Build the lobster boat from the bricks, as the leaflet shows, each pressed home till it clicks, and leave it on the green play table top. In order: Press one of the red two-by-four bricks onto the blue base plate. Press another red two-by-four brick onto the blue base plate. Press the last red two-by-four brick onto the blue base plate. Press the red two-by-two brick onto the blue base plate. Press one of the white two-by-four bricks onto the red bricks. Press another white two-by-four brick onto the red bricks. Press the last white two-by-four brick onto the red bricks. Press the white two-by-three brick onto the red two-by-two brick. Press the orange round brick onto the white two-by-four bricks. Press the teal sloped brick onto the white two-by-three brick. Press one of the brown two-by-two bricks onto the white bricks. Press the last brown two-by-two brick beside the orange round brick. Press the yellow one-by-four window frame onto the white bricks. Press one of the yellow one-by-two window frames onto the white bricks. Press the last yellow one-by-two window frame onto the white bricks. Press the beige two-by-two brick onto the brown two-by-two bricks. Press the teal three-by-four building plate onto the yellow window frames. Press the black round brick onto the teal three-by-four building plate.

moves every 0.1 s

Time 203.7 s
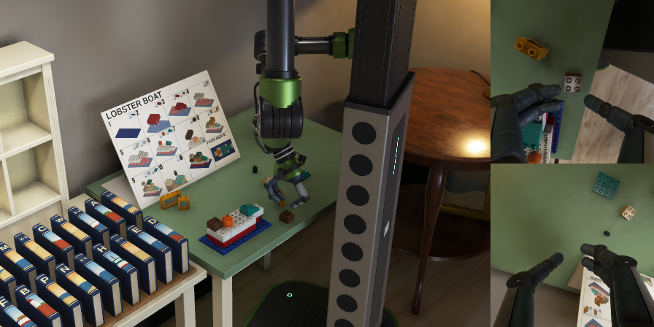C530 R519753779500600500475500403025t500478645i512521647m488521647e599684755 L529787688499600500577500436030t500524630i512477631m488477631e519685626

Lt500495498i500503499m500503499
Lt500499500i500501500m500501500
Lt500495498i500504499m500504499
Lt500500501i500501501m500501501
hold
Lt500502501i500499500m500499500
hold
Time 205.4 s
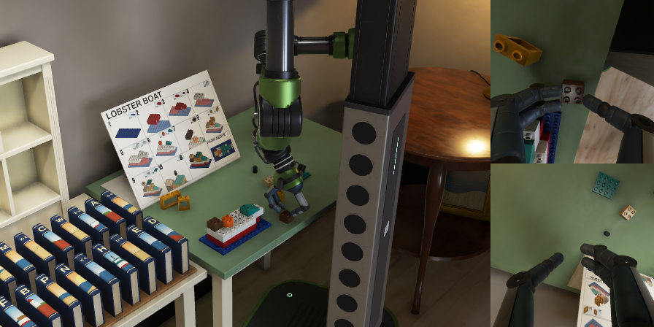C530 R519753779500600500475500403025t500478645i512521647m488521647e599684755 L529795688500600500578500437026t500522629i512479630m488479630e519686630

L500503500
hold
Lt500496500i500504500m500504500
Lt500495500
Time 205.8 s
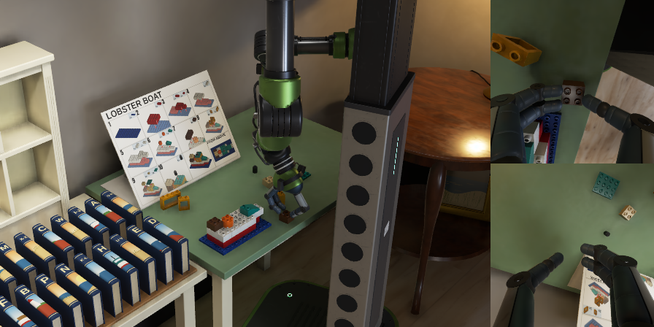C530 R519753779500600500475500403025t500478645i512521647m488521647e599684755 L529795688500600500578500437023t500521629i512481630m488481630e519687631

Lt500495500i500505500m500505500
Lt500495500i500505500m500505500
Lt500499500i500500501m500502500
Lt500498498i500501499m500501499
Lt500495497i500502498m500502498
Lt500494496i500504498m500503498
hold
Lt500494497
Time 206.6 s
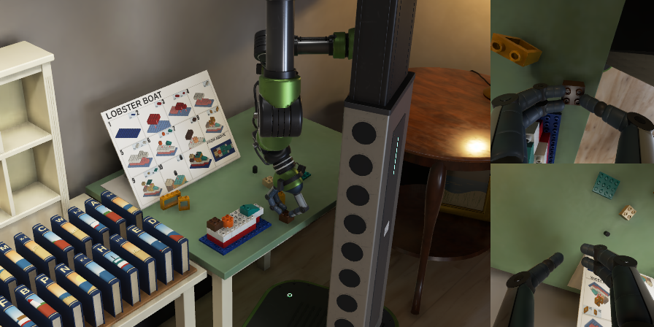C530 R519753779500600500475500403025t500478645i512521647m488521647e599684755 L529795688500600500578500437018t500518629i512483630m488483630e519687631

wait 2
L500497500
L500494500
L500490500
L500488499
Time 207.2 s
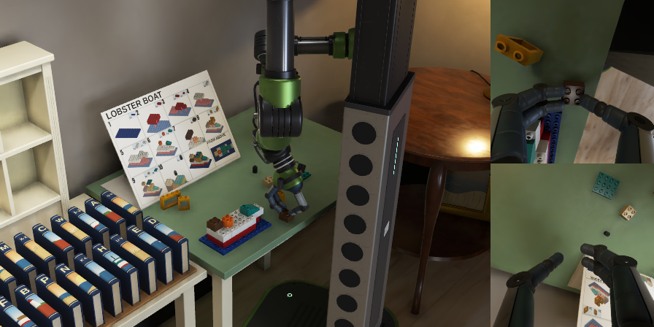C530 R519753779500600500475500403025t500478645i512521647m488521647e599684755 L529794688500600500578500437018t500518629i512483630m488483630e519686630

L500490499
hold
hold
hold
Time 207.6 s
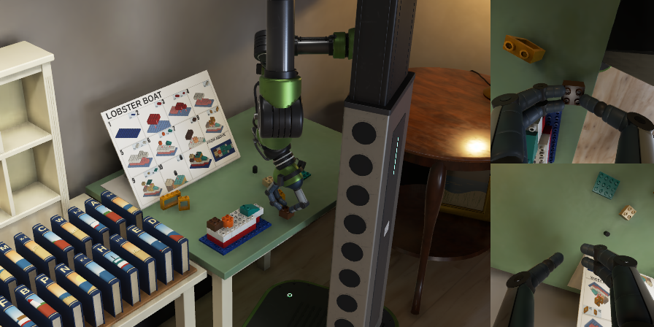C530 R519753779500600500475500403025t500478645i512521647m488521647e599684755 L529791688500600500578500437018t500518629i512483630m488483630e519686628

hold
R500499500 L501499500
R500495500e500496500 L501495500e500496499
R500489500e500489500 L501489500e500489499
R500483500e500483500 L500483500e501483500
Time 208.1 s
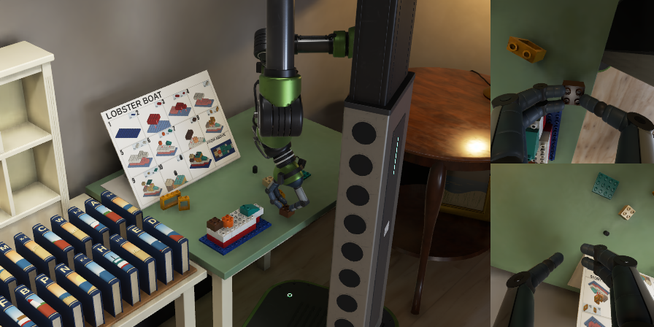C530 R519752779500600500475500403025t500478645i512521647m488521647e599683755 L529789688500600500578500437018t500518629i512483630m488483630e519685628

R501484500e500483500 L500484500e501483500
R501489500
L500495500
hold
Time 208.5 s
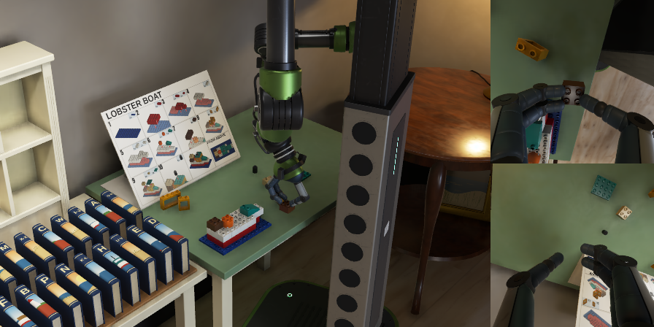C530 R519748779500600500475500403025t500478645i512521647m488521647e599679755 L529786688500600500578500437018t500518629i512483630m488483630e519681628

hold
hold
L495492496500493499500
L489484492500486499500
L481475486500477499500
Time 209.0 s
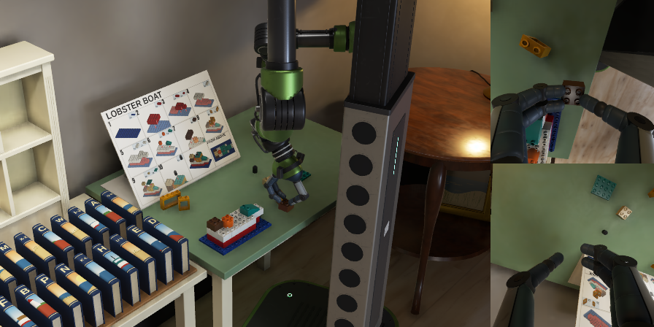C530 R519748779500600500475500403025t500478645i512521647m488521647e599679755 L528784687500600500581500441018t500518629i512483630m488483630e521680627

L474469482500471499500
L468469480499467500500
L462472479498465500500
R500500500 L457478479497464502500
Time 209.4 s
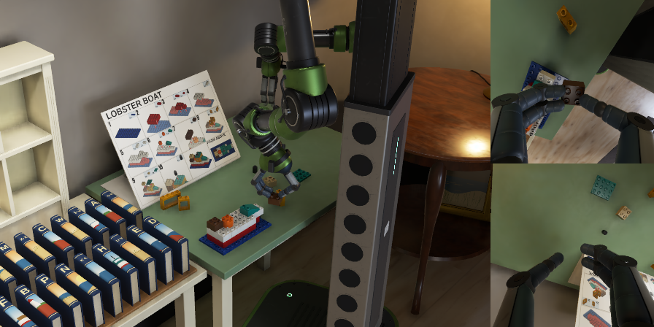C530 R519748779500600500475500403025t500478645i512521647m488521647e599679755 L519775681502600500595498470018t500518629i512483630m488483630e538676622

L452483478495463503500
L447488477493463504500
L442493475492463504500
L439500471493463501500
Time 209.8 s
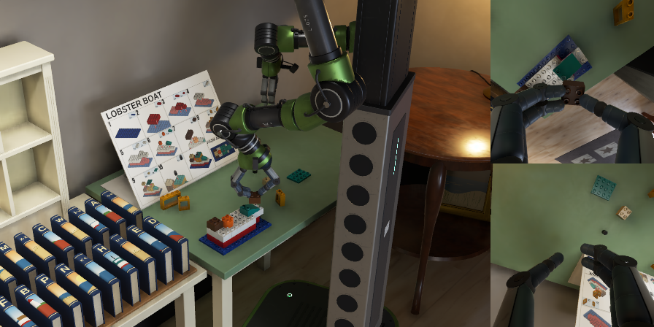C530 R519748779500600500475500403025t500478645i512521647m488521647e599679755 L504771675500600495600500509018t500518629i512483630m488483630e553676638

L437505467496463498500
L443508463500464497500
L452508462502465497500
L470506465504467500500
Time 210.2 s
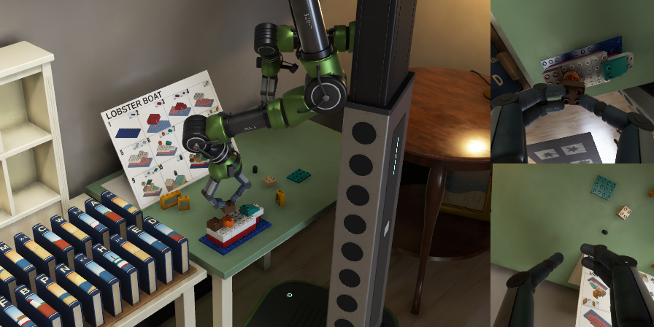C530 R519748779500600500475500403025t500478645i512521647m488521647e599679755 L486772665505600495589498546018t500518629i512483630m488483630e546681657

L488502470504470503500
L502504478503475506500
L509508486502482506500
L508509493501489505500
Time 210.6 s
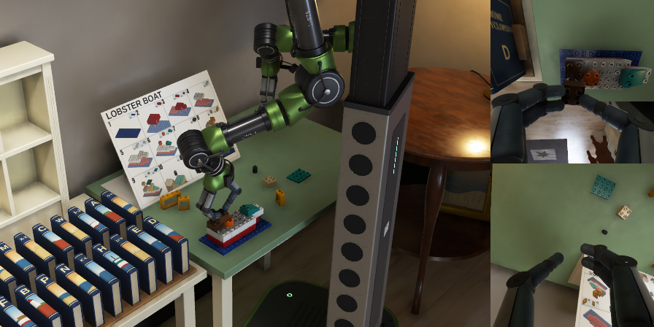C530 R519748779500600500475500403025t500478645i512521647m488521647e599679755 L484774657502600500572498569018t500518629i512483630m488483630e545681665

L505507497
hold
L500502499
hold
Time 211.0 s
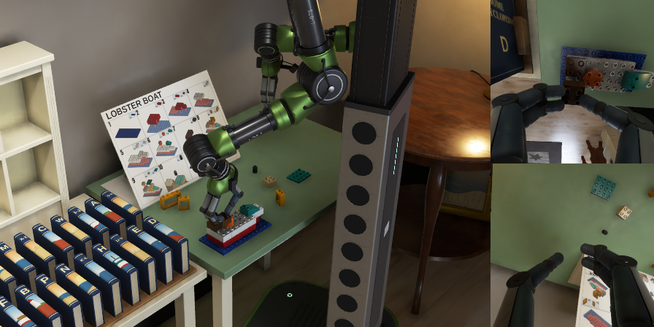C530 R519748779500600500475500403025t500478645i512521647m488521647e599679755 L485776656500600501569500573018t500518629i512483630m488483630e546681667

hold
hold
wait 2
L500503499499500500500
L501506499498500501500
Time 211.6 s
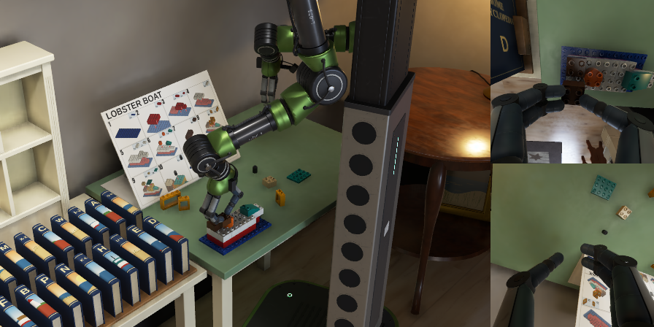C530 R519748779500600500475500403025t500478645i512521647m488521647e599679755 L485776656500600500569500573018t500518629i512483630m488483630e545681667

L501511499
L501514499
L501515501
L500513502
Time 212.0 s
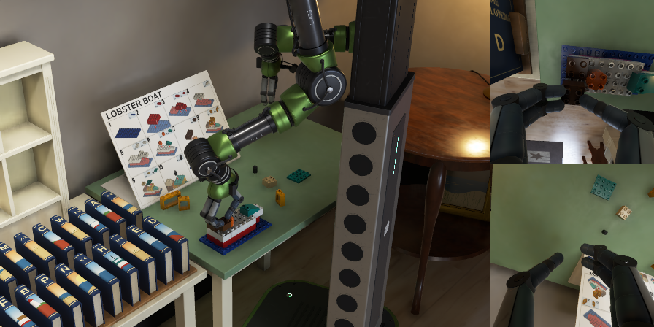C530 R519748779500600500475500403025t500478645i512521647m488521647e599679755 L485780656499600499569502573018t500518629i512483630m488483630e545681666

L500510503
hold
L500503501
hold
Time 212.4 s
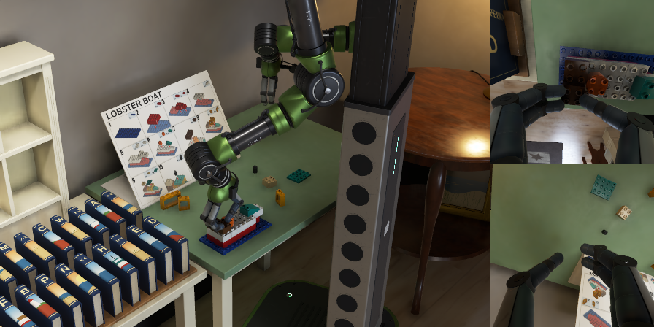C530 R519748779500600500475500403025t500478645i512521647m488521647e599679755 L485782657499600499569502573018t500518629i512483630m488483630e544681666

hold
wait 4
L500500500499499500500
L500500501
hold
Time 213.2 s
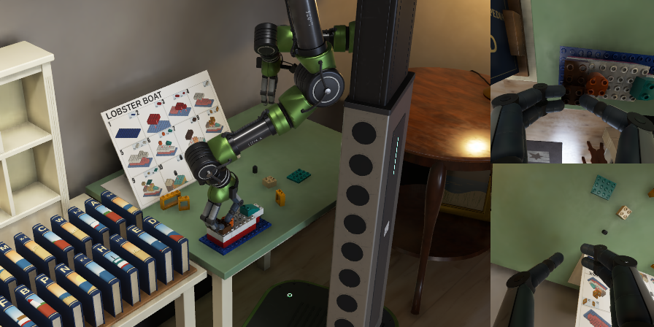C530 R519748779500600500475500403025t500478645i512521647m488521647e599679755 L485782657499600498568502573018t500518629i512483630m488483630e544681665

hold
L500501500
L500502500
L500504500
L500505500
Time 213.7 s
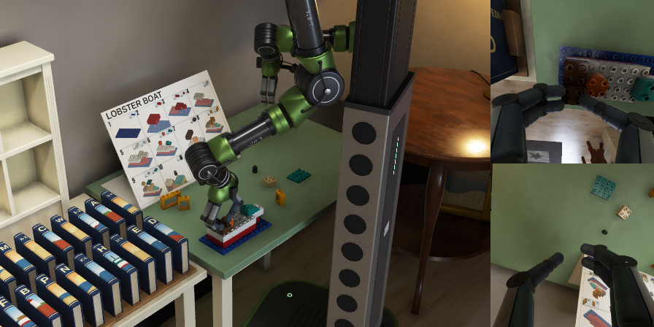C530 R519748779500600500475500403025t500478645i512521647m488521647e599679755 L485783657499600498568502573018t500518629i512483630m488483630e544681665

hold
Lm500505498
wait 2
L500500500
L500497500
L500495500
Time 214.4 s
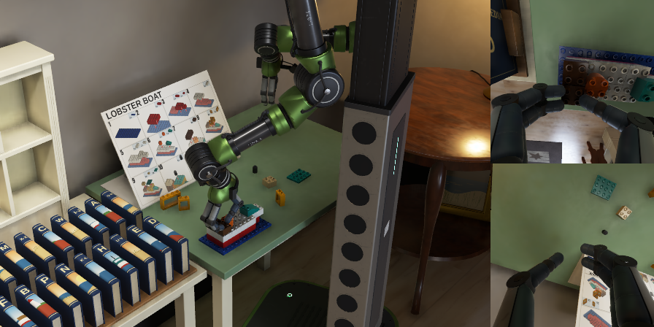C530 R519748779500600500475500403025t500478645i512521647m488521647e599679755 L485783657499600498568502573018t500518629i512482630m488482630e544682665

L500494499
hold
L501498499
hold
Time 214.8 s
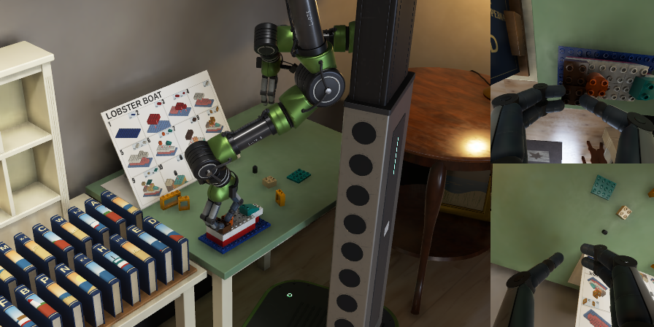C530 R519748779500600500475500403025t500478645i512521647m488521647e599679755 L485782657499600498568502573018t500518629i512483630m488483630e544681665

hold
L500501500
L500502500
L500503500
L500503500
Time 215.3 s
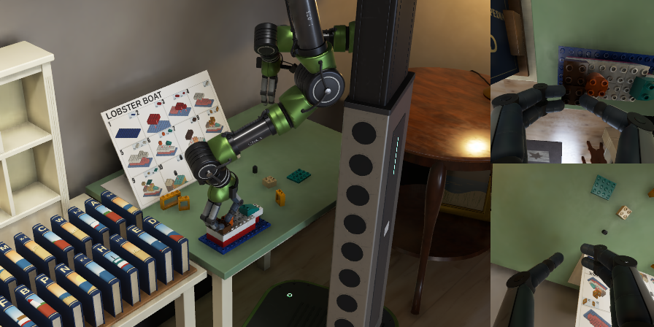C530 R519748779500600500475500403025t500478645i512521647m488521647e599679755 L485782657499600498568502573018t500518629i512483630m488483630e544681665

L501503500
hold
hold
hold
L500499500
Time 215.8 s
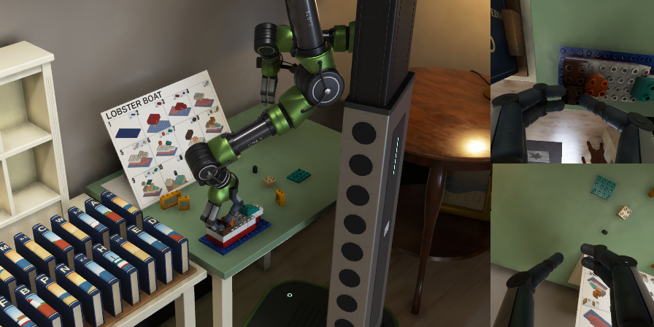C530 R519748779500600500475500403025t500478645i512521647m488521647e599679755 L485783657499600498568502573018t500518629i512483630m488483630e544681665

L500497500t500496498i500503498m500504498
Lt500499500i500501500m500501500
Lt500501500i500499500m500499500
Lt500502500i500497500m500497500
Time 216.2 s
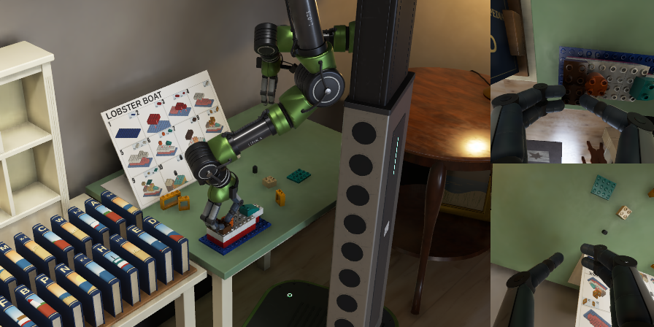C530 R519748779500600500475500403025t500478645i512521647m488521647e599679755 L485782657499600498568502573019t500518630i512483630m488483630e544681665

Lt500503500i500496500m500496500
Lt500503500i500497500m500497500
hold
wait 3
L500497500t500502500i500498500m500498500
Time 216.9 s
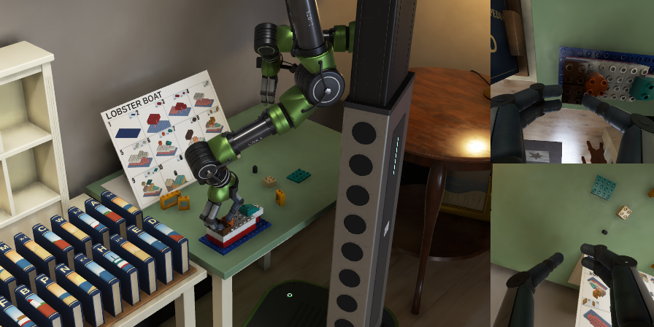C530 R519748779500600500475500403025t500478645i512521647m488521647e599679755 L485782657499600498568502573026t500522630i512479630m488479630e544681665

L499496498500500499500
L493496491501500499500t500502500
L487498484502500499500
L486501484502500499500
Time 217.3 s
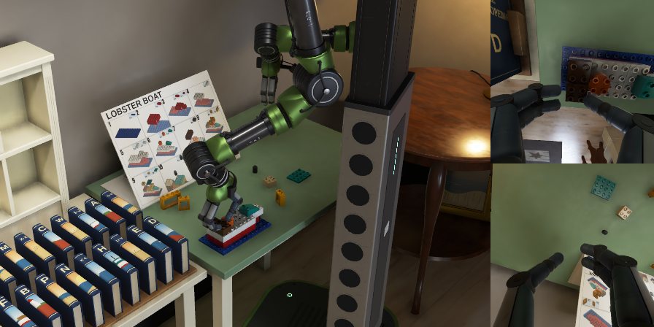C530 R519748779500600500475500403025t500478645i512521647m488521647e599679755 L483781655500600499568501573030t500524630i512477630m488477630e542682666

L491504489
L496508495
L500511498
L501512500
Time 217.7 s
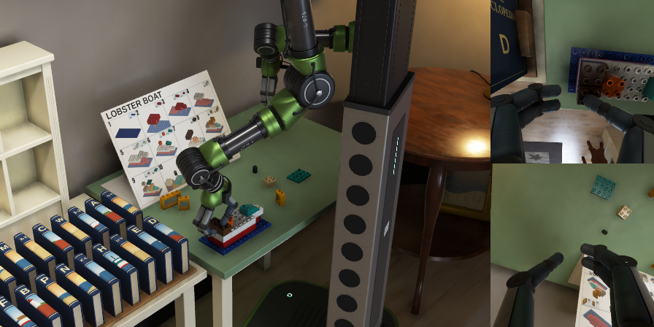C530 R519748779500600500475500403025t500478645i512521647m488521647e599679755 L481783652501600500568500573029t500523629i512477630m488477630e538683665

L502514500
Lt500502502
L501510499t500503503
Lt500505504
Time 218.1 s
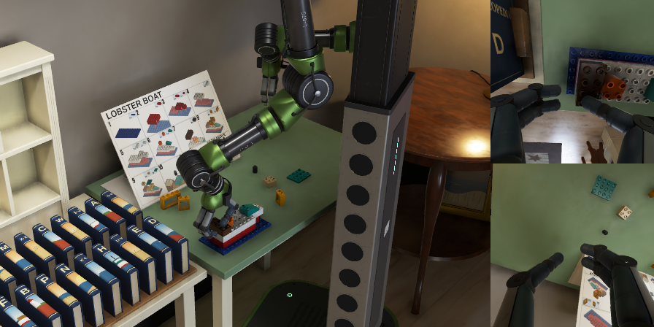C530 R519748780500600500475500403025t500478645i512521647m488521647e599679755 L481784653501600500568499573026t500521626i512477630m488477630e537683665

Lt500506505
Lt500506506
Lt500507507
L501505499t500507508
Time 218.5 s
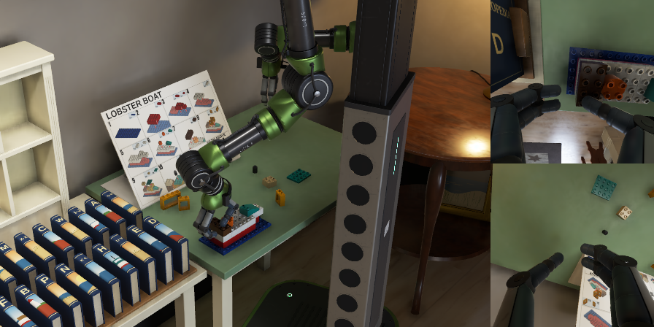C530 R519748779500600500475500403025t500478645i512521647m488521647e599679755 L481785653501600501568498573027t500521626i512477630m488477630e536683665

L500490499t500508508
L500476499t500509508
L500475499
Lt500501500
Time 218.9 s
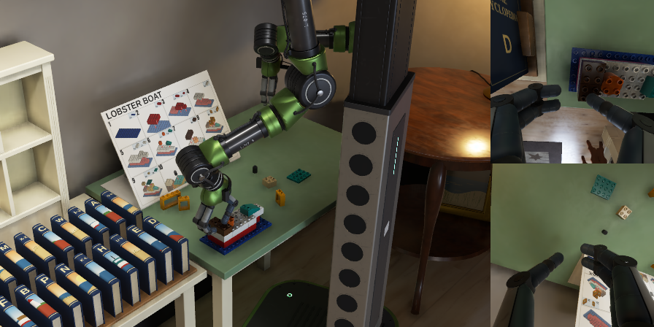C530 R518748779500600500475500403025t500478645i512521647m488521647e599679755 L481780652501600500568499573035t500529634i512477630m488477630e539683666

L501490500t500496496
Lt500495496
hold
hold
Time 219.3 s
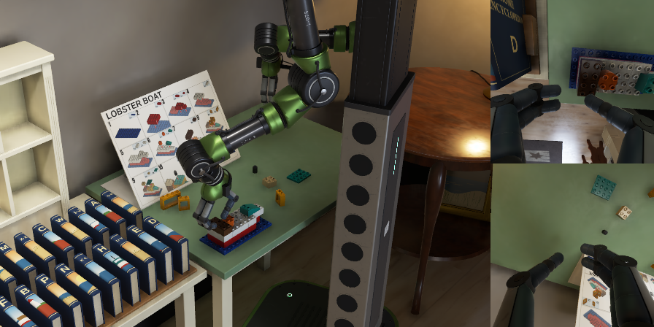C530 R519748779500600500475500403025t500478645i512521647m488521647e599679755 L481777652501600500568500573031t500525630i512477630m488477630e541682666

hold
L500490500
L500481500
L502476502
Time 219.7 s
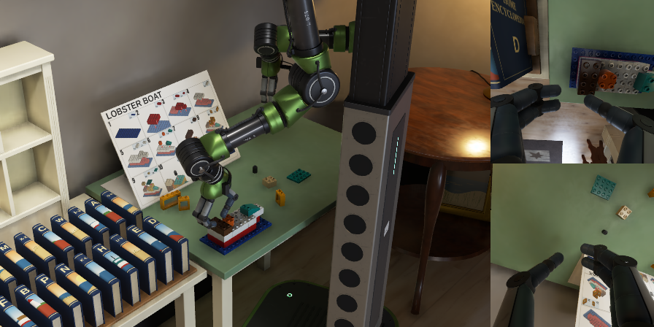C530 R519748779500600500475500403025t500478645i512521647m488521647e599679755 L481775652501600500568500573030t500524630i512477630m488477630e541682667

L504477505
L508485510
L509493513
L509499511
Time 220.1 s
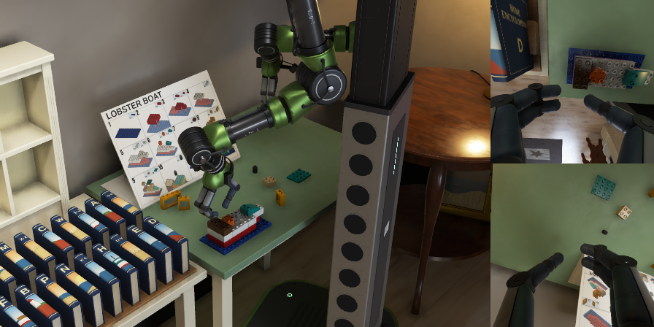C530 R519748779500600500475500403025t500478645i512521647m488521647e599679755 L483770655501600499568500573030t500524630i512477630m488477630e546681667

hold
hold
hold
hold
hold
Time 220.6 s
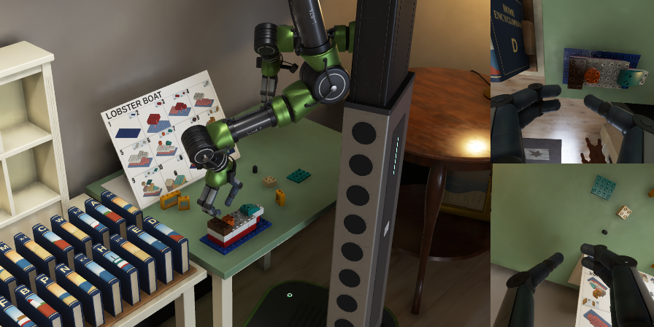C530 R519748779500600500475500403025t500478645i512521647m488521647e599679755 L484770656501600500568500573030t500524630i512477630m488477630e547680667

Lt500506506i500494506m500494506
Lt500522515i500478515m500478515
Lt500539516i500461516m500461516
L500500500t500540509i500457509m500457509
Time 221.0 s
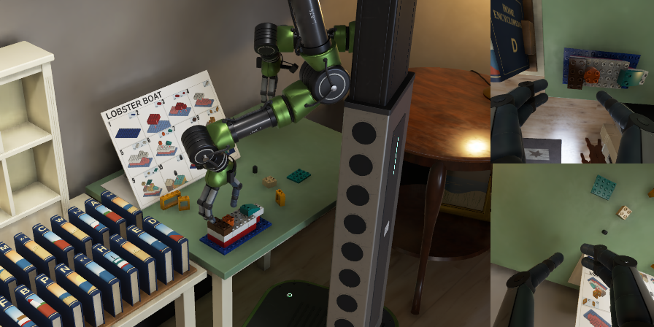C530 R519748779500600500475500403025t500478645i512521647m488521647e599679755 L484770656501600500568500573088t500553646i512448647m488448647e547680667

Lt500526502
Lt500515499i500485499m500485499
Lt500507499
Li500499500m500499500
L500500500500501500500t500496500i500505500m500505500
